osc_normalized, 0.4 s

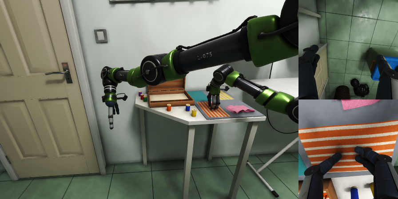R 632 88 803, 0 0 -100, -100 4 0, 29, tips 0 -24 145, 12 23 147, -12 23 147. L 530 683 818, 0 0 -100, -100 0 0, 126, tips 0 75 145, 12 -74 147, -12 -74 147. Base. Camera -145 524 1200, 92 -5 -39, -7 -100 -4

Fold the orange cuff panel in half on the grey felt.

[0.001, 0.000, -0.016, 0.000, 0.000, 0.000, 0.53, 0.000, 0.000, 0.000, 0.000, 0.000, 0.000, 0.000, 0.000, 0.000, -0.002, -0.001, 0.002, 0.000, 0.000, 0.000, -1.00, 0.000, 0.000, 0.000, 0.000, 0.000, 0.000, 0.000, 0.000, 0.000, 0.000, 0.000, 0.000]
